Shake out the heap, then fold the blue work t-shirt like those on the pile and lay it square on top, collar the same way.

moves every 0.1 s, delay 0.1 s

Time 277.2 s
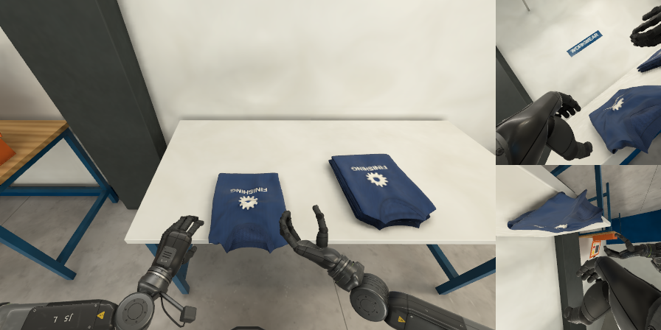C543 R537618328485451586412546511063t515508624i521585626m504585625r488586621l472588609e623601240 L463639324521569569480572434063t515492624i521415626m504414625r487414621l472412610e376593261 E500543

R501515497470502542500e494508494
R500515496472501541500e495508493
R500514495474501540500e495507493
R499514495475502539500
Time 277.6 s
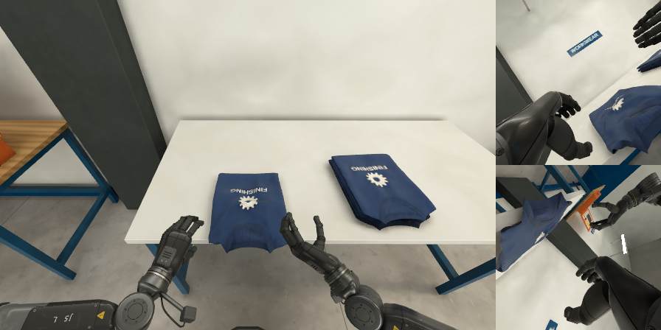C543 R538626327505487599400494505063t515508624i521585626m504585625r488586621l472588609e620604237 L463639324521569569480572434063t515492624i521415626m504414625r487414621l472412610e376593261 E500543

R498512494477502538500
R497512493478502536500
R498511493480502535500
R498509494481502533500
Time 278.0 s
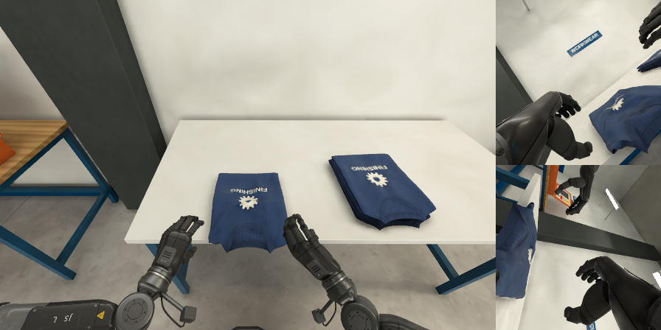C543 R537632325506521598416449516063t515508624i521585626m504585625r488586621l472588609e619607235 L463639324521569569480572434063t515492624i521415626m504414625r487414621l472412610e376593261 E500543

R498508494483502531500
R497507495485503529500
R497506495487503527500
R498505495488503525500
